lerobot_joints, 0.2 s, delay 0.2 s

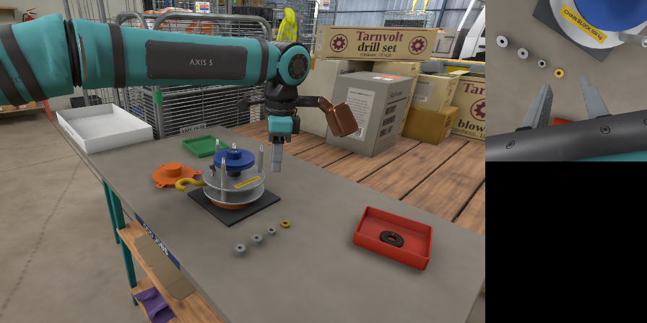R joints 11 8 86 0 86 34, 725 -132 164, 0 0 -100, 71 70 0, 40. Base. Camera 260 -521 454, 61 66 -43, 74 -67 2
{"j1.pos": 11.3, "j2.pos": 7.7, "j3.pos": 86.2, "j4.pos": 0.1, "j5.pos": 86.0, "j6.pos": 34.0, "grip.pos": 36, "forward.pos": 0.0, "left.pos": 0.0, "turn_left.pos": 0.0}

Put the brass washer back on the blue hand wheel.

{"j1.pos": 14.4, "j2.pos": 9.1, "j3.pos": 92.0, "j4.pos": -0.1, "j5.pos": 78.5, "j6.pos": 2.8, "grip.pos": 36, "forward.pos": -0.1, "left.pos": 0.0, "turn_left.pos": 0.0}
